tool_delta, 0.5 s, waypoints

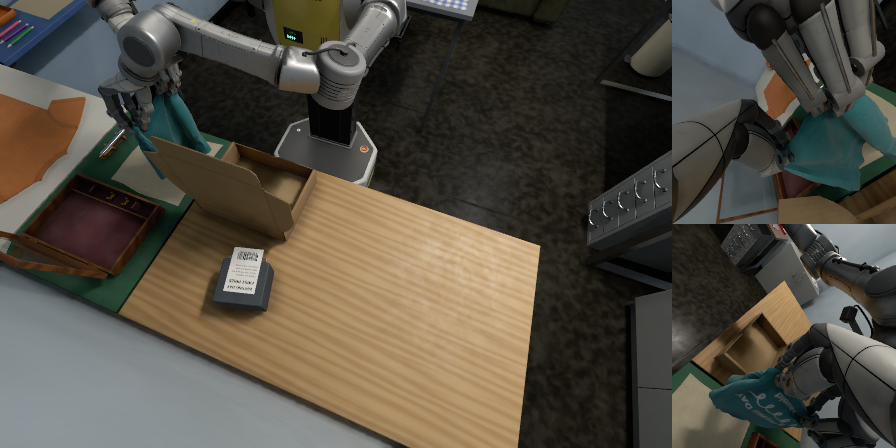R -404 530 615, -10 94 -33, 93 -2 -37, 0, tips 18 47 133, 26 63 136, 4 63 137, -12 54 131. L -447 546 507, -14 94 -31, 93 2 -37, 1, tips 18 -46 133, 26 -63 137, 7 -64 137, -11 -55 132. Base. Camera 812, 1 90 43, 100 -1 0

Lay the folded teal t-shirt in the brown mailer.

R512500533500500500500t506540475i495471486m501482490r500500500 L512502533500500500499t505461476i493532485m499518491r500501499 B500500500
